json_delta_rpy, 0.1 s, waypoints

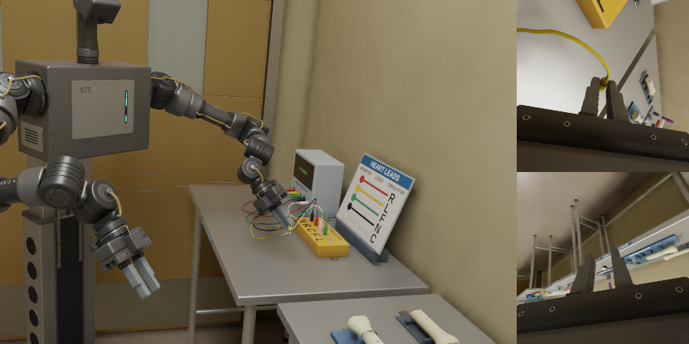R 682 -280 174, 62 18 -76, -28 96 0, 24. L 578 372 121, 69 17 -70, 72 -7 69, 12. Base. Camera 1401 -898 688, -58 77 -26, 78 62 9

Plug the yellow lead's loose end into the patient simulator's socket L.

{"right": {"position": {"x": -0.1, "y": -0.1, "z": 0.0}, "rotation": {"roll": 0.0, "pitch": -0.1, "yaw": -0.3}}, "left": {"position": {"x": -0.4, "y": 14.7, "z": 2.8}, "rotation": {"roll": 11.2, "pitch": 3.3, "yaw": -5.8}, "grip": 0.00}, "base": {"forward": 0.4, "left": 0.0, "turn_left": 0.0}}
